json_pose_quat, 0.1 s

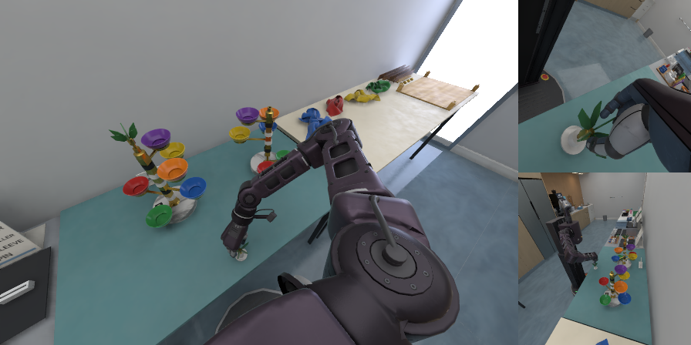R 297 -98 79, -1 0 -100, -38 92 1, 17, tips 13 18 105, 13 61 106, 5 36 63, -8 34 55, -18 33 50. Base. Head -36 49. Camera 114 -47 659, 53 -38 -76, -58 -81 0
{"arm": {"position": [0.297, -0.098, 0.079], "rotation": [0.007, 0.196, -0.981, -0.001], "gripper": 0.017, "thumb": [0.013, 0.018, 0.105], "index": [0.013, 0.061, 0.106], "middle": [0.005, 0.036, 0.063], "ring": [-0.008, 0.034, 0.055], "little": [-0.018, 0.033, 0.050]}, "base": [0.000, 0.000, 0.000], "head": [-0.620, 0.860]}

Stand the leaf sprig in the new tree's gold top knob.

{"arm": {"position": [0.297, -0.098, 0.069], "rotation": [0.005, 0.196, -0.981, -0.001], "gripper": 0.019, "thumb": [0.013, 0.017, 0.105], "middle": [0.005, 0.037, 0.063], "ring": [-0.008, 0.034, 0.056], "little": [-0.018, 0.032, 0.050]}, "head": [-0.619, 0.860]}
